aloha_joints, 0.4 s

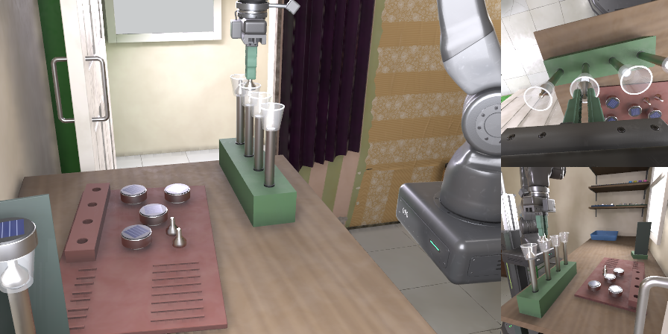R joints 30 30 78 -1 70 -29, 460 -315 267, 1 -2 -100, 1 100 -2, 8. Torso joints 455. Camera 628 818 527, -14 -91 -39, -99 14 1
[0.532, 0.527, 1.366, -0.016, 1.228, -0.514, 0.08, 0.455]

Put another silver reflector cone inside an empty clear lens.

[0.533, 0.560, 1.407, -0.016, 1.153, -0.514, 0.00, 0.455]
